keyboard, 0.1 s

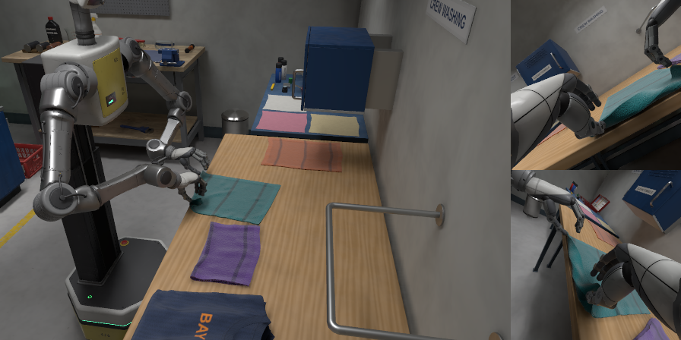R -240 897 1317, 18 96 20, 63 -26 73, 32, tips 15 27 134, 25 75 135, 6 75 135, -12 75 131. L -233 902 1529, 68 71 -17, -70 70 12, 32, tips 15 -27 134, 25 -75 135, 6 -75 135, -12 -75 131. Base. Camera 1749, 0 51 86, 100 -1 0

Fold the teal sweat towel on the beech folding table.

R> d1 r9 s1 e3 L> a1 r10 w2 i1 e1 j1
